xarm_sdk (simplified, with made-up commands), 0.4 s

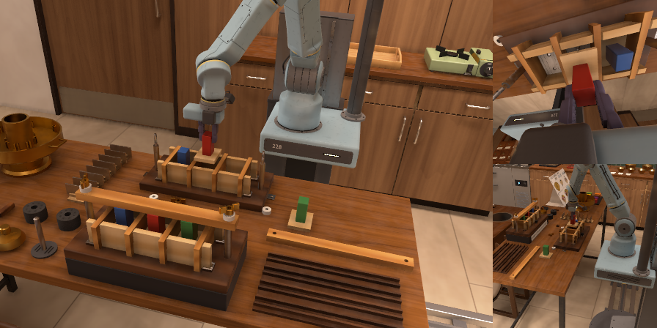R 425 -195 163, 0 0 -100, 0 -100 0, 25. Base. Camera 1417 124 704, -84 -19 -51, -24 97 5
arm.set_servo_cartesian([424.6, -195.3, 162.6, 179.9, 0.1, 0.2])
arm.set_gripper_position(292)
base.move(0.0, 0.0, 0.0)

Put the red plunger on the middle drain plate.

arm.set_servo_cartesian([425.1, -195.6, 152.6, 180.1, 0.5, 0.2])
arm.set_gripper_position(164)
base.move(0.0, 0.1, 0.0)
